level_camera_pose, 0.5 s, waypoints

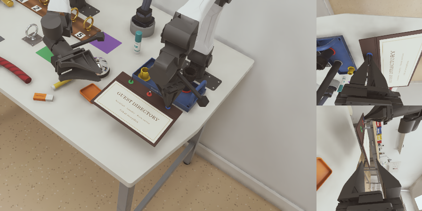R -81 753 750, 65 15 -74, 12 -99 -9, 36. L 137 776 677, -10 99 9, -80 -2 -60, 4. Camera 884, 10 75 65, 99 -13 0
R480688438565515426512401491036 L534694419490599509420498440004

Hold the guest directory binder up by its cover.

R487694431566513426509401491024 L534694419490599509420498440000
